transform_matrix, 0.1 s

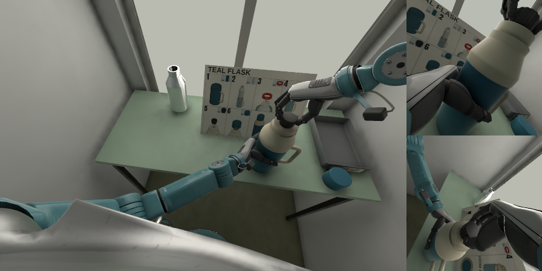R 489 -141 286, 0 -1 -100, 33 94 -1, 33, tips 15 23 124, 24 72 125, 6 71 125. L 479 -147 111, 22 -93 -31, -97 -23 -1, 96, tips 15 0 126, 21 -116 116, 5 -114 123. Camera 133 18 642, 55 14 -83, 25 -97 0
right matrix: -0.943 0.334 0.000 0.489 0.334 0.943 -0.007 -0.141 -0.002 -0.007 -1.000 0.286; gripper: 0.033; thumb: 0.015 0.023 0.124; index: 0.024 0.072 0.125; middle: 0.006 0.071 0.125
left matrix: 0.065 -0.973 0.221 0.479 -0.298 -0.230 -0.926 -0.147 0.952 -0.006 -0.305 0.111; gripper: 0.096; thumb: 0.015 0.000 0.126; index: 0.021 -0.116 0.116; middle: 0.005 -0.114 0.123

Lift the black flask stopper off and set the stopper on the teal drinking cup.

right matrix: -0.997 -0.073 0.002 0.489 -0.073 0.997 -0.007 -0.141 -0.002 -0.007 -1.000 0.286; gripper: 0.018; thumb: 0.019 0.058 0.111; index: 0.021 0.052 0.120; middle: 0.005 0.054 0.119
left matrix: 0.069 -0.973 0.219 0.479 -0.302 -0.229 -0.925 -0.147 0.951 -0.003 -0.310 0.108; gripper: 0.085; thumb: 0.015 -0.048 0.122; index: 0.021 -0.102 0.121; middle: 0.004 -0.081 0.125
